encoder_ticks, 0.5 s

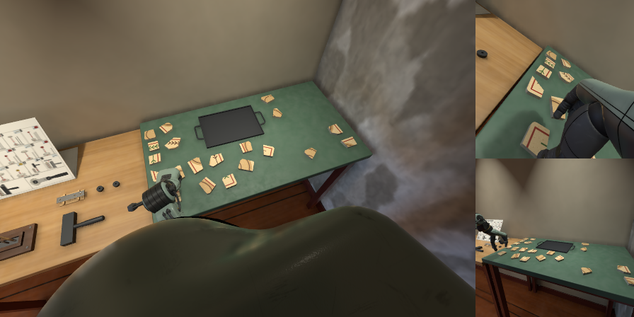R joints 1 -8 122 -16 -80 23, 509 -43 66, 0 -1 -100, 90 -44 1, 41, tips 19 15 149, 20 96 150, 8 53 89, -13 48 79. Torso joints 744. Base. Camera 84 -42 850, 41 -33 -85, -62 -78 0
2057,1960,3434,1870,1138,2315,41,19,15,149,20,96,150,8,53,89,-13,48,79,744,0,0,2048

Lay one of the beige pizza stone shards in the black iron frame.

2044,1960,3425,1862,1139,2336,47,20,11,149,20,102,150,8,53,89,-13,48,80,744,0,0,2048
